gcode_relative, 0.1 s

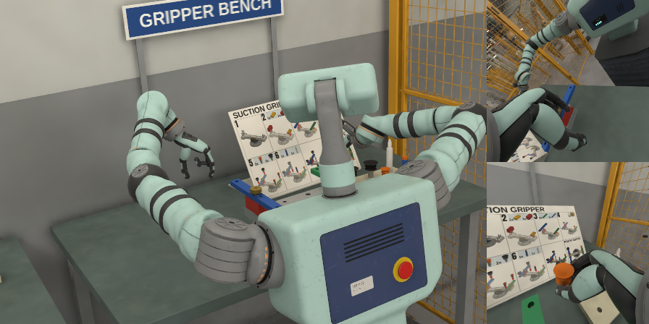R 634 -421 154, 54 43 -73, 64 -77 2, 11, tips 13 27 104, 18 51 105, 3 51 105. L 570 58 234, 0 0 -100, 51 86 0, 31, tips 13 -9 104, 13 -70 105, 6 -37 62. Base. Camera -849 682 845, 83 -44 -36, -49 -87 -7

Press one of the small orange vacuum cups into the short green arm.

T1 G91 G1 X4.1 Y15.4 Z0.2 A-0.4 B0.0 C1.5 S0.0
